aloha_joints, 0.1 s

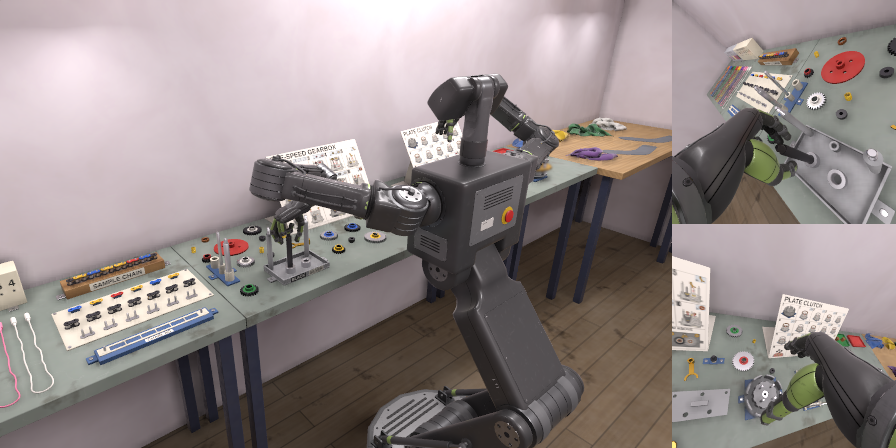R joints 93 78 -56 105 73 -96 55, 457 -431 323, 9 15 -98, 86 -51 0, 96, tips 15 -12 123, 21 106 124, 4 106 125, -13 107 122, -28 104 102. L joints 112 50 -119 121 67 -97 129, 440 289 123, -1 2 -100, -50 -87 -1, 33, tips 14 -23 124, 24 -71 125, 6 -71 125, -10 -40 63, -21 -39 58. Torso joints 391. Base. Camera -664 983 769, 71 -57 -42, -62 -78 -1
[1.959, 0.877, -2.082, 2.113, 1.170, -1.694, 2.248, 0.34, 0.014, -0.023, 0.124, 0.024, -0.071, 0.125, 0.006, -0.071, 0.125, -0.010, -0.040, 0.063, -0.021, -0.039, 0.058, 1.615, 1.355, -0.985, 1.830, 1.281, -1.671, 0.956, 1.00, 0.015, -0.012, 0.123, 0.021, 0.106, 0.124, 0.004, 0.106, 0.125, -0.013, 0.107, 0.122, -0.028, 0.104, 0.102, 0.391, 0.000, 0.000, 0.000]

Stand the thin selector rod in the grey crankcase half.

[1.959, 0.877, -2.082, 2.113, 1.170, -1.694, 2.249, 0.34, 0.014, -0.023, 0.124, 0.024, -0.071, 0.125, 0.006, -0.071, 0.125, -0.010, -0.040, 0.066, -0.021, -0.039, 0.059, 1.615, 1.356, -0.985, 1.831, 1.281, -1.671, 0.956, 1.00, 0.015, -0.012, 0.123, 0.021, 0.106, 0.124, 0.004, 0.106, 0.125, -0.013, 0.107, 0.122, -0.028, 0.104, 0.102, 0.391, 0.000, 0.000, 0.000]
